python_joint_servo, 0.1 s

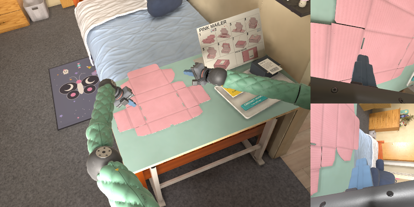R joints 67 35 -72 85 31 -31 -53, 1056 -109 184, 84 40 -37, 29 25 92, 0. L joints 84 21 -104 38 131 -69 7, 1070 203 68, 0 -50 -87, 0 -87 50, 0. Torso joints 754. Base. Camera 123 327 1129, 64 -16 -75, -36 -93 -10
right.servo_j([1.165, 0.616, -1.259, 1.476, 0.548, -0.539, -0.925])
right.gripper.move(0.000)
left.servo_j([1.470, 0.374, -1.821, 0.664, 2.281, -1.206, 0.114])
left.gripper.move(0.000)
torso.move(0.754)
base.move(0.000, 0.000, 0.000)

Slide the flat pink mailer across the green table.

right.servo_j([1.168, 0.588, -1.274, 1.457, 0.685, -0.726, -0.844])
